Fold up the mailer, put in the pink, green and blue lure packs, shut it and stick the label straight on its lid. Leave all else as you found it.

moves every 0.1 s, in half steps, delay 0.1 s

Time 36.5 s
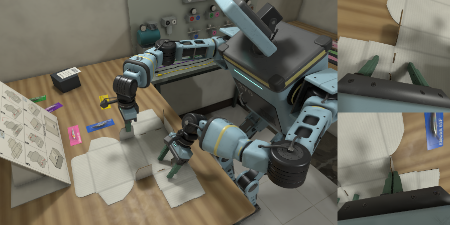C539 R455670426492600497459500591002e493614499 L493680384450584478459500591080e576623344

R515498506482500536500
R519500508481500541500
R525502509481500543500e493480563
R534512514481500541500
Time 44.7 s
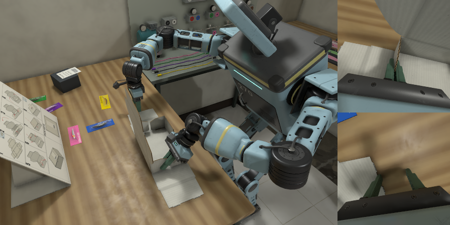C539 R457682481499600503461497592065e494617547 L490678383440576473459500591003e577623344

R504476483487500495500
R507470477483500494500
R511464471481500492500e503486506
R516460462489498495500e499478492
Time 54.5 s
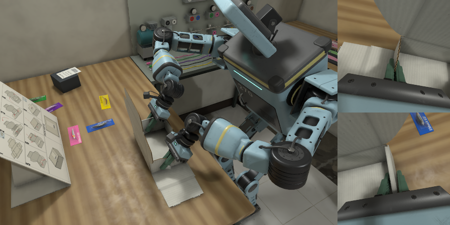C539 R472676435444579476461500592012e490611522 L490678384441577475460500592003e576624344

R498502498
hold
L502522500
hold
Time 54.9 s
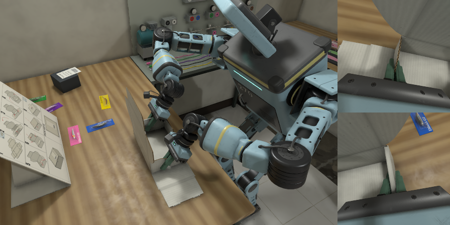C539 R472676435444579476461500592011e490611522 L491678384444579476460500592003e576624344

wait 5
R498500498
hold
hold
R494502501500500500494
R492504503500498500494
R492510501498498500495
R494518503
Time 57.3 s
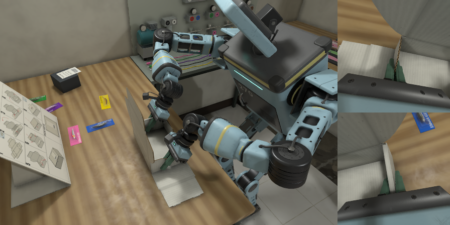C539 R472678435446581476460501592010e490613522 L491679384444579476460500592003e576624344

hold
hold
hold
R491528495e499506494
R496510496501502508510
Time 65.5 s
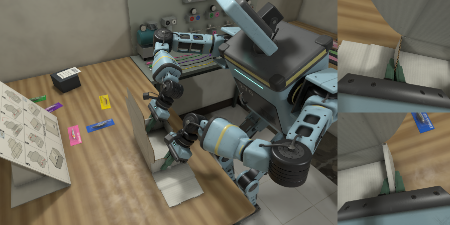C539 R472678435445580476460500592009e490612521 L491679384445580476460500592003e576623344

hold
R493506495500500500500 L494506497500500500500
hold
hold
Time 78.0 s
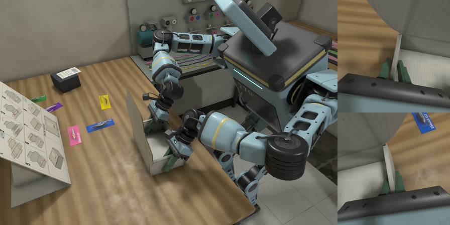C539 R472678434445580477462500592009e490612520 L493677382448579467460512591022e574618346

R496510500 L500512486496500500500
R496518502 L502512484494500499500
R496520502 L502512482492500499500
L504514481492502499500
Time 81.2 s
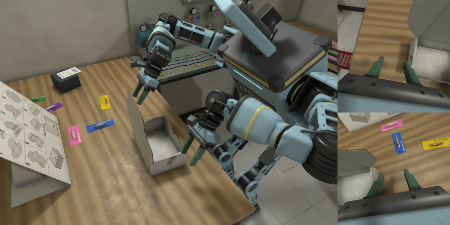C539 R459650460450584478460500592054e498602551 L519652371456585470459511591054e600606332

R405488531505498491500 L604494456515496488500
R400492486505498491500 L604494456515496488500
R402498453505498493500 L604496456515496488500
R410500436503498494500e473500392 L598494458513496490500
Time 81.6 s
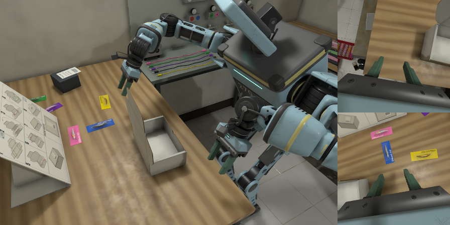C539 R441648465456587479458500591054e496602548 L538651363463590477458505590054e618607327

R418502435504498496500e481504389 L592494463511498491500
R427518440504498496500e487514389 L564496476507498493500
R438546449503498494500 L525500491
R453576463503496494500 L502502498502500498500
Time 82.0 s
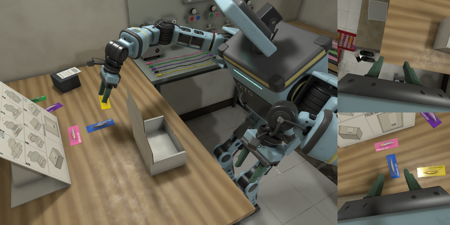C539 R424649452461590481456500590054e492604524 L557650356468593484456500590054e640612326

R478602480505496493500
R495588493
R502544498
hold
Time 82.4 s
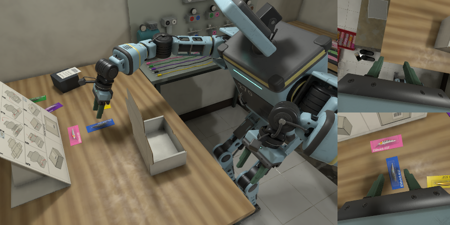C539 R418667447467593483454500589054e491614512 L557650355469594485456500590054e640612326

hold
hold
hold
hold
R502498502 L502498502
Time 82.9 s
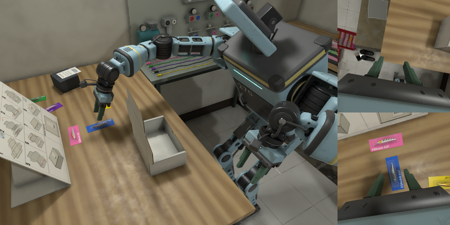C539 R418668447466592483454500589054e491615512 L557650355469594485456500590054e640612326

hold
hold
hold
R504528496
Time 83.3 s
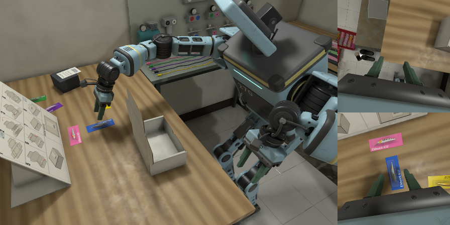C539 R418668447466592483454500589054e491615513 L557649356469594485456500590054e640612326

R507556493500502500500
R505560495e497522492 L500500500
R502546498
R500526500
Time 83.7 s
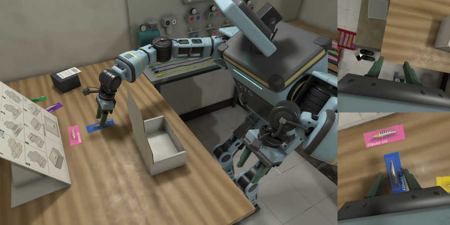C539 R419679446466592483455500589054e490619512 L557649355469594485456500590054e640612326

R500514502500500500469
R498504500
hold
hold
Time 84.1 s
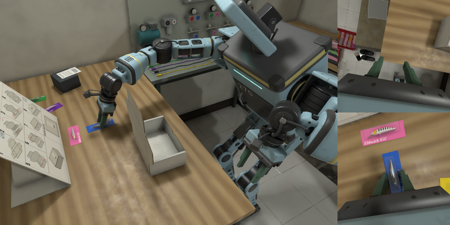C539 R419681446466592483455500589028e490620512 L557649356469594485456500590054e640612326

hold
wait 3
R500492500
R500458500
R500420500
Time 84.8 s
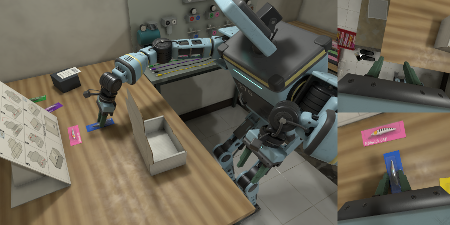C539 R419677446466592483455500589027e490619512 L557649356469594485456500590054e640612326

R502394500
R502384500e505440495
R502380502
R509382505500502500500
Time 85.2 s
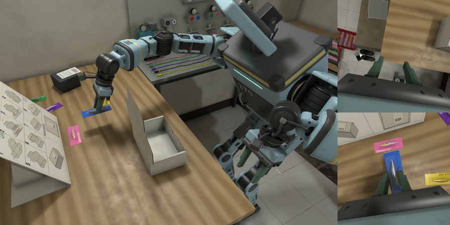C539 R419652446466592483455500589027e492607512 L557649355469594485456500590054e641611326

R532396516
R556410530500502498500e509448561
R573444542500502498500e510456583
R584476547
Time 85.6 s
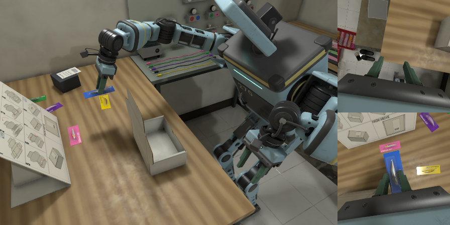C539 R427634451465592483456500590027e493598518 L557650356469594485456500590054e641612326

R592494550
R601502553500502498500
R609506550e522494586
R615510535e522492568
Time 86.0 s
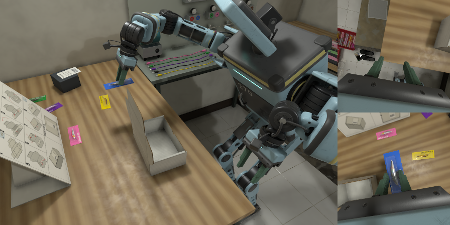C539 R451633463465592483458500591027e497594544 L557649356469594485456500590054e640612326

R611518501502502498500
R598528458
R580536422
R563536402500502498500e484488411
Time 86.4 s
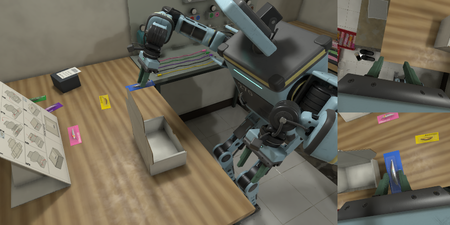C539 R471638456465592485459499591027e497593542 L558649356469594485456500590054e640612326

R554536395e486490399
R550536393e492492396
R550534393
R550534395500502500500
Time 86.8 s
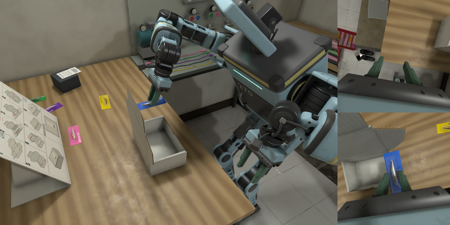C539 R481644436465593485460500591027e496591525 L557649356469594485456500590054e640612326

R548534396
R548534396e519510389
R548534394e527514390
R548534394498502500500e535520389
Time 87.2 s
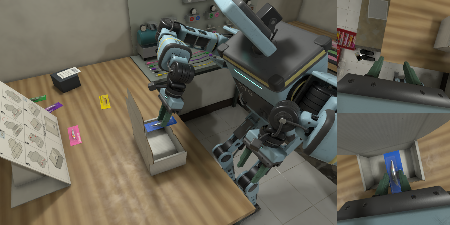C539 R492652413465593486461499592027e498593500 L557649356469594485456500590054e640612326

R539526419
R520510461
hold
hold
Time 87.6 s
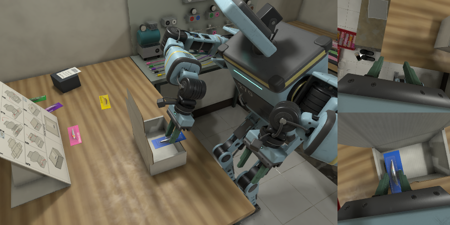C539 R499656399465593485462500592027e503597483 L558649356469594485456500590054e640612326

hold
hold
R475508489
R455522481500498500500
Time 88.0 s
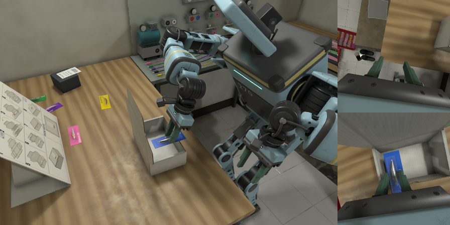C539 R497657398465593485461500592027e503597483 L558649356469594485456500590054e640612326

R464546484
R485568494e497532488
R496576498
R500574500
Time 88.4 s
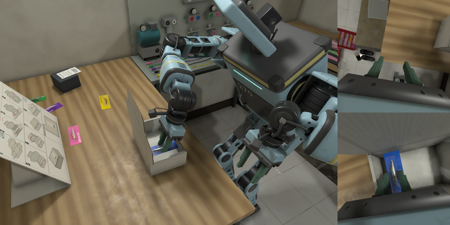C539 R492670396465593485461500592027e502605481 L558649356469594485456500590054e640612326

R500560500
R500540500
R500522500
R500512500500500500510
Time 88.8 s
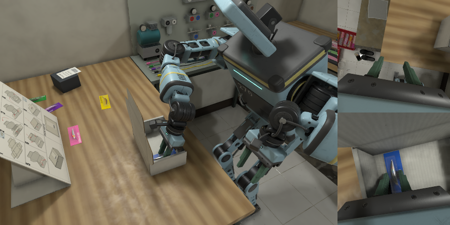C539 R492679396465593485461500592027e502611480 L557649356469594485456500590054e640612326

hold
hold
R500500500
R500492500
R500456500e502470504 Le500500500
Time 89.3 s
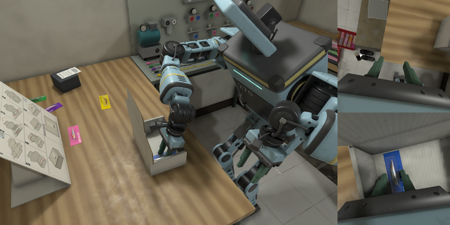C539 R492680396465593485461500592037e502611480 L557649356469594485456500590054e640612326

R500414500e505450507
R500400500e507448507
R499410506e506452513
R486430536502494500500
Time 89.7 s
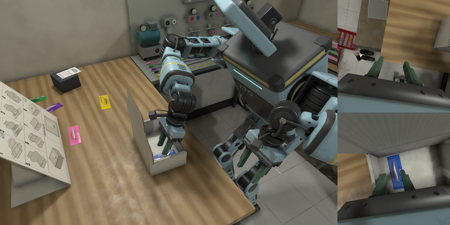C539 R492663396465593485461500592037e503600482 L558650356469594485456500590054e640612326

R476450571502488500517
R465474599502484498500
R462482607502482498500
R460490609504482498500e473496618
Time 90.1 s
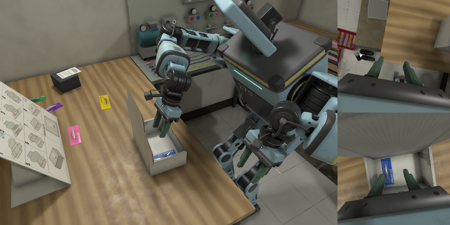C539 R486653413467593483452500588054e496596503 L557649356469594485456500590054e640612326

R462490609504482498500e484496619
R463490611504482498500e492502618
R463490611502482498500e500508617
R460490609502482498500e507512614
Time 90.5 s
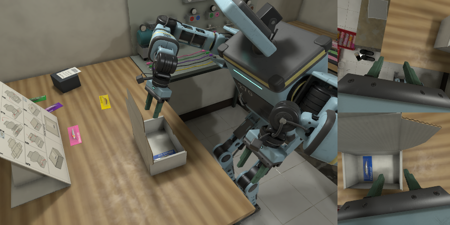C539 R478651437471594480440499580054e494597529 L558650356469594485456500590054e640612326

R460488609504482498500e515514609
R462488609504482498500e520520602
R462488609502482498500e526524598
R460490609504482498500e531522591
